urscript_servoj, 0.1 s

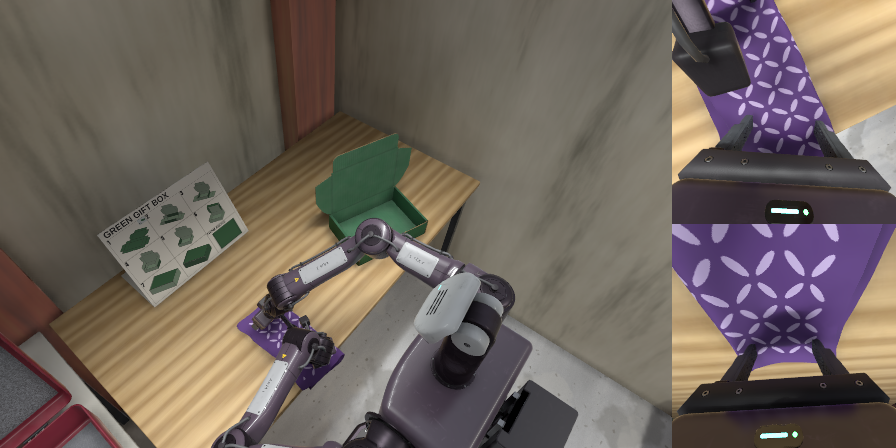R joints 90 2 -122 66 -51 -10 -22, 615 -1 798, 41 0 -91, 0 100 0, 79. L joints 58 27 -85 107 -67 -46 125, 423 -7 798, 34 -20 -92, -50 -87 0, 88. Torso joints 707. Base. Camera 30 379 2073, 40 -50 -77, -77 -64 1
servoj([1.5680, 0.0294, -2.1336, 1.1591, -0.8875, -0.1827, -0.3836]) # right
rq_move(71) # right
servoj([1.0166, 0.4713, -1.4782, 1.8690, -1.1727, -0.7955, 2.1834]) # left
rq_move(51) # left
set_torso([0.707])
set_base([0.000, 0.000, 0.0000])

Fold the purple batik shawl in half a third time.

servoj([1.5673, 0.0315, -2.1323, 1.1706, -0.8922, -0.1872, -0.3768]) # right
servoj([1.0125, 0.4736, -1.4807, 1.8768, -1.1758, -0.7986, 2.1877]) # left
